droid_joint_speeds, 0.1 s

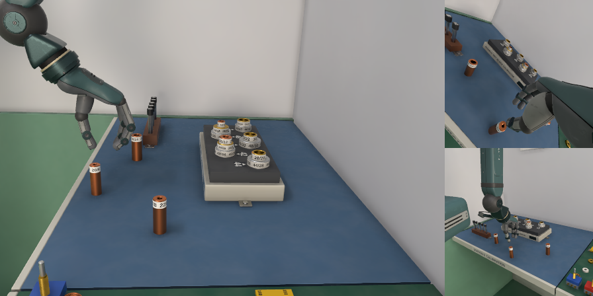R joints 16 51 139 -47 0, 428 -87 103, 0 0 -100, 96 -27 0, 28, tips 15 25 125, 24 68 126, 7 68 125. Torso joints 797. Camera 284 -807 356, 45 83 -34, 89 -46 5

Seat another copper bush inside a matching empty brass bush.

[0.03, 0.05, 0.15, -0.24, 0.00, 0.71, 0.000, 0.000, 0.000, 0.000, 0.000, 0.000, 0.000, 0.000, 0.000, 0.000]
